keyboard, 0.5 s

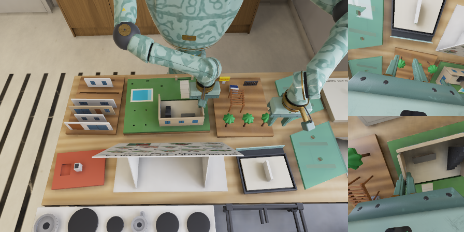R 101 804 509, 0 100 -2, -100 0 -3, 5. L 342 707 374, 0 100 0, -100 0 2, 36. Base. Camera 878, -1 87 49, 100 2 0

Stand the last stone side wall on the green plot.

R> a1 f6 s3 i2 x5
